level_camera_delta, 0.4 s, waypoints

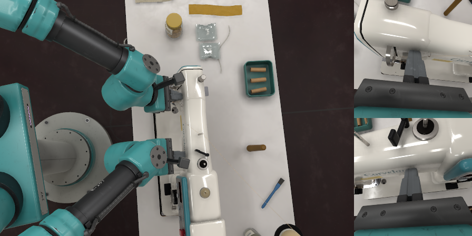R 9 854 -5, 66 75 5, 7 0 -100, 0. L 1 844 162, 67 74 5, 7 0 -100, 0. Camera 1834, 1 99 12, 100 -1 0

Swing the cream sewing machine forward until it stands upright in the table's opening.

R491511499500500500501 L491510499500500499500
